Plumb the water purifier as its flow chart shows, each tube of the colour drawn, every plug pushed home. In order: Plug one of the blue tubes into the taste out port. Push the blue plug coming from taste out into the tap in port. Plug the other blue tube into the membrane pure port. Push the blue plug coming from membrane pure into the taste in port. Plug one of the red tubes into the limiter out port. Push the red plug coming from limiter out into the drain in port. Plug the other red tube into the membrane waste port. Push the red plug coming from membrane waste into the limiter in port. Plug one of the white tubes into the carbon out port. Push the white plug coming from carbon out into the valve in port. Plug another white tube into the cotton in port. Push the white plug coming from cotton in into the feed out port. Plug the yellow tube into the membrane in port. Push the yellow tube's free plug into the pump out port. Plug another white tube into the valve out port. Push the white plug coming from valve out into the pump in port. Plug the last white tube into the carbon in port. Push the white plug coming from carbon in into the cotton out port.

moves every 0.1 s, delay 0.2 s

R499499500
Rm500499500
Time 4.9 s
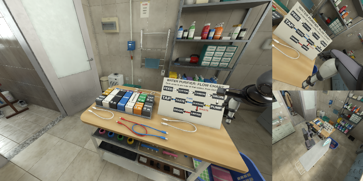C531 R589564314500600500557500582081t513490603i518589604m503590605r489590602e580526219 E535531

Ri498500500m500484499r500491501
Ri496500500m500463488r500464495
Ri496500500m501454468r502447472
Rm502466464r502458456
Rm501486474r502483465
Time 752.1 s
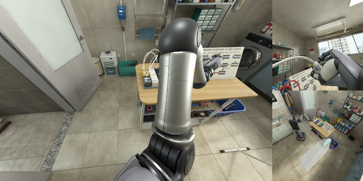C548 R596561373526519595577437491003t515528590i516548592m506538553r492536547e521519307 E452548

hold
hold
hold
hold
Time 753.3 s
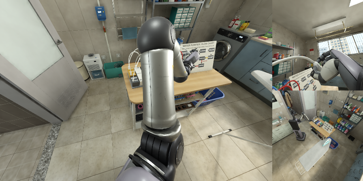C548 R579561383515519597578437500003t515528590i516548592m506538553r492536547e512519309 E445548

hold
hold
hold
hold
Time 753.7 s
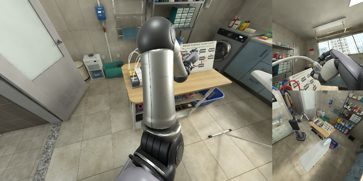C548 R579561383515519597578437500003t515528590i516548592m506538553r492536547e512519309 E445548

hold
hold
hold
hold
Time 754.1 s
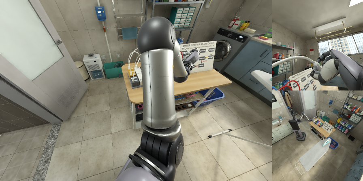C548 R579561383515519597578437500003t515528590i516548592m506538553r492536547e512519309 E445548

hold
hold
hold
hold
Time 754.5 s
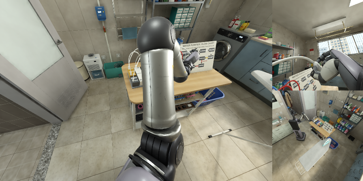C548 R579561383515519597578437500003t515528590i516548592m506538553r492536547e512519309 E445548

hold
hold
hold
hold
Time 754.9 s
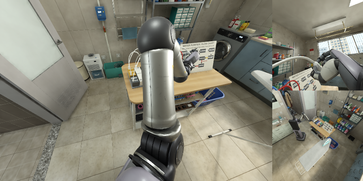C548 R579561383515519597578437500003t515528590i516548592m506538553r492536547e512519309 E445548

hold
hold
hold
hold
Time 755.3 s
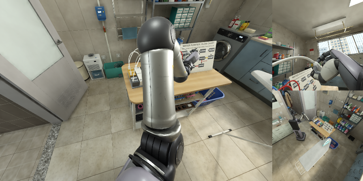C548 R579561383515519597578437500003t515528590i516548592m506538553r492536547e512519309 E445548

hold
hold
hold
hold
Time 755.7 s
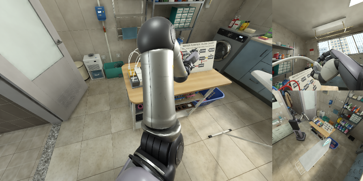C548 R579561383515519597578437500003t515528590i516548592m506538553r492536547e512519309 E445548

hold
hold
hold
hold
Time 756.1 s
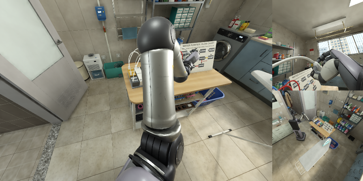C548 R579561383515519597578437500003t515528590i516548592m506538553r492536547e512519309 E445548

hold
hold
hold
hold
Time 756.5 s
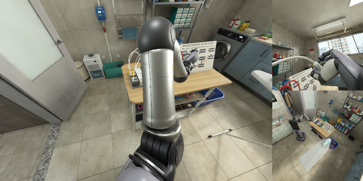C548 R579561383515519597578437500003t515528590i516548592m506538553r492536547e512519309 E445548

hold
hold
hold
hold
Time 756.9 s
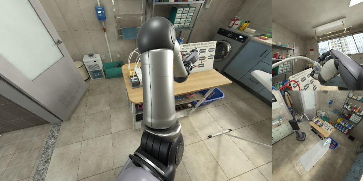C548 R579561383515519597578437500003t515528590i516548592m506538553r492536547e512519309 E445548

hold
hold
hold
hold
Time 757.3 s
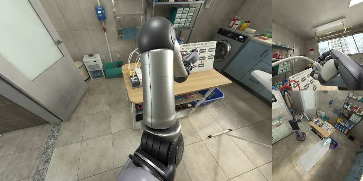C548 R579561383515519597578437500003t515528590i516548592m506538553r492536547e512519309 E445548

hold
hold
hold
hold
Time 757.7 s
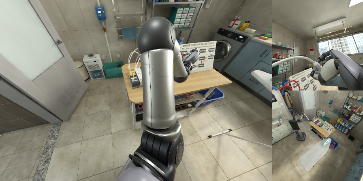C548 R579561383515519597578437500003t515528590i516548592m506538553r492536547e512519309 E445548

hold
hold
hold
hold
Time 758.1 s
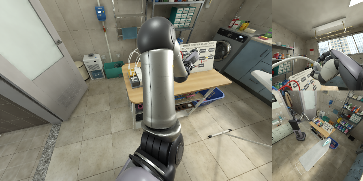C548 R579561383515519597578437500003t515528590i516548592m506538553r492536547e512519309 E445548

hold
hold
hold
hold
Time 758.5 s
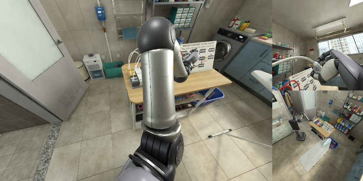C548 R579561383515519597578437500003t515528590i516548592m506538553r492536547e512519309 E445548

hold
hold
hold
hold
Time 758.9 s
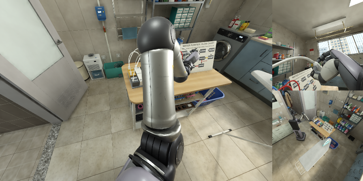C548 R579561383515519597578437500003t515528590i516548592m506538553r492536547e512519309 E445548

hold
hold
hold
hold
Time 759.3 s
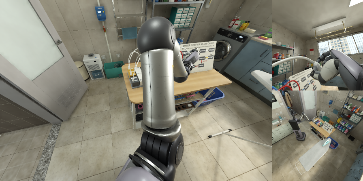C548 R579561383515519597578437500003t515528590i516548592m506538553r492536547e512519309 E445548

hold
hold
hold
hold
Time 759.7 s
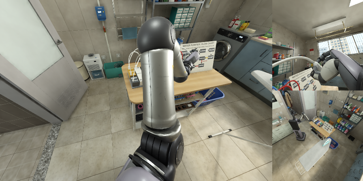C548 R579561383515519597578437500003t515528590i516548592m506538553r492536547e512519309 E445548

hold
hold
hold
hold
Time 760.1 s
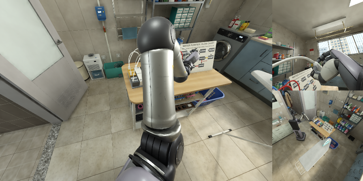C548 R579561383515519597578437500003t515528590i516548592m506538553r492536547e512519309 E445548

hold
hold
hold
hold
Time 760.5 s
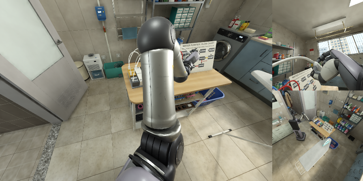C548 R579561383515519597578437500003t515528590i516548592m506538553r492536547e512519309 E445548

hold
hold
hold
hold
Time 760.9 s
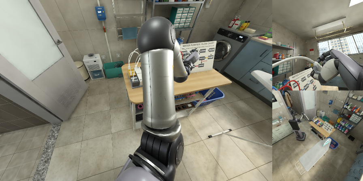C548 R579561383515519597578437500003t515528590i516548592m506538553r492536547e512519309 E445548

hold
hold
hold
hold
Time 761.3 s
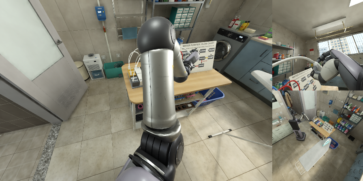C548 R579561383515519597578437500003t515528590i516548592m506538553r492536547e512519309 E445548

hold
hold
hold
hold
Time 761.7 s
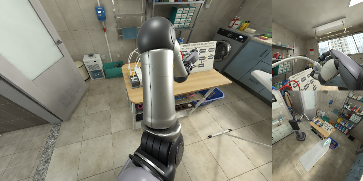C548 R579561383515519597578437500003t515528590i516548592m506538553r492536547e512519309 E445548

hold
hold
hold
hold
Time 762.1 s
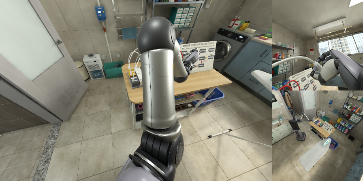C548 R579561383515519597578437500003t515528590i516548592m506538553r492536547e512519309 E445548

hold
hold
hold
hold
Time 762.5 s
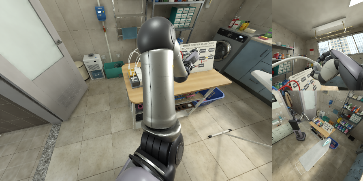C548 R579561383515519597578437500003t515528590i516548592m506538553r492536547e512519309 E445548

hold
hold
hold
hold
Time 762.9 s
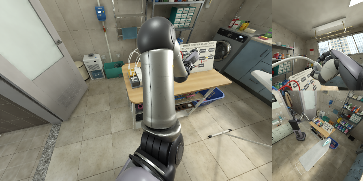C548 R579561383515519597578437500003t515528590i516548592m506538553r492536547e512519309 E445548

hold
hold
hold
hold
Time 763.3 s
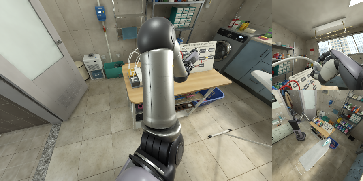C548 R579561383515519597578437500003t515528590i516548592m506538553r492536547e512519309 E445548

R492500502500497500500
R482500506501493500500
R467502512501487500500
R455502517502482500500
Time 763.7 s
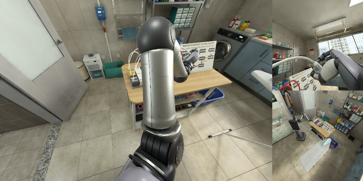C548 R578561383515519597578437501003t515528590i516548592m506538553r492536547e512519309 E445548

R446504521502479500500
R442504523502477500500
R441504524502476500500
R441505524501476500500
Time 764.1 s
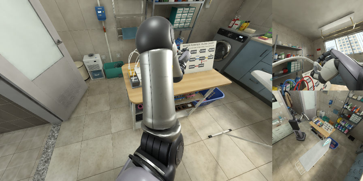C548 R565562389497517598576437514003t515528590i516548592m506538553r492536547e511518309 E445548

R442506523501476501500
R445510522501476502500
R455520518500478505500e506515518
R468534513498480507500e512522524
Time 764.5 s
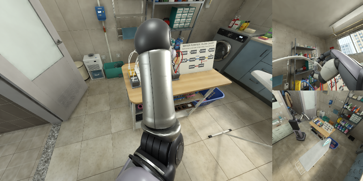C548 R544564397470516594570437533003t515528590i516548592m506538553r492536547e510520310 E445548

R483550508495482510500
R494560504493484513500
R500565502491485514500
R501565502490487514500
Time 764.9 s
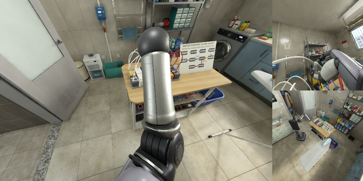C548 R530574402447514584564442551003t515528590i516548592m506538553r492536547e514526317 E445548

R499560506489491514500
R498555510487495515500
R496550514486499515500
R495546516485501515500
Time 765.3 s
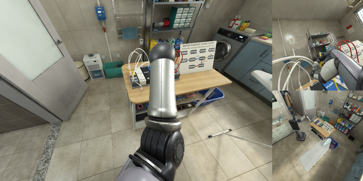C548 R529596403432512573563460566003t515528590i516548592m506538553r492536547e524539326 E445548

R495543518485502514500
R495540517486503513500
R496533514488502511500
R497524509491502508500
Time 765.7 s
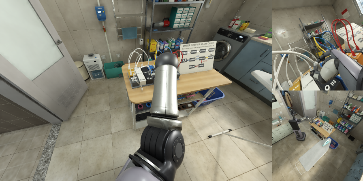C548 R528613409430512570568483571003t515528590i516548592m506538553r492536547e531549330 E445548

R498512505
hold
hold
hold
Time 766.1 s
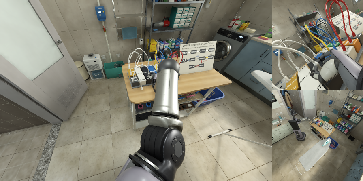C548 R527623413430512570571499571003t515528590i516548592m506538553r492536547e534555331 E445548

hold
Rt502516491
hold
hold
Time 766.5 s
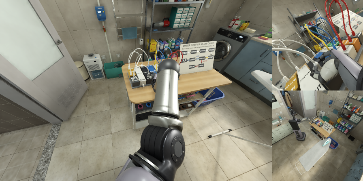C548 R527623413430512571571499570003t515528590i516548592m506538553r492536547e534556331 E445548

hold
hold
hold
hold
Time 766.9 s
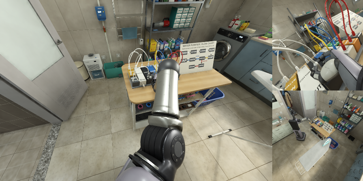C548 R527623413430512571571499570003t514528590i516548592m506538553r492536547e534556331 E445548

hold
hold
hold
R500505499498500504500
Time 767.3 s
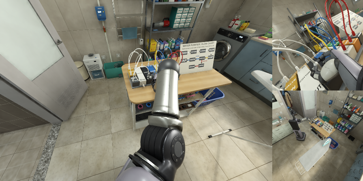C548 R527623413430512570571499570003t514528590i516548592m506538553r492536547e534556331 E445548

R500511499496500508500
R500514499496500509500
R500512500497500507500
R500509499
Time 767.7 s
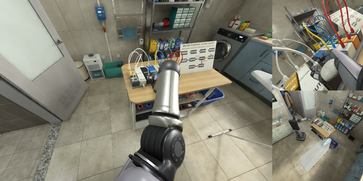C548 R527626413430510570571505570003t514528590i516548592m506538553r492536547e535557331 E445548

R500507499
hold
hold
R500502499499500500500
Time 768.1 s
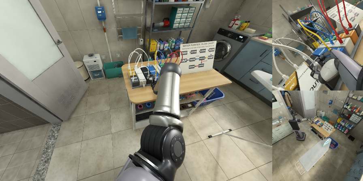C548 R527629414429508570570510570003t514528590i516548592m506538553r492536547e538560332 E445548

hold
hold
hold
hold
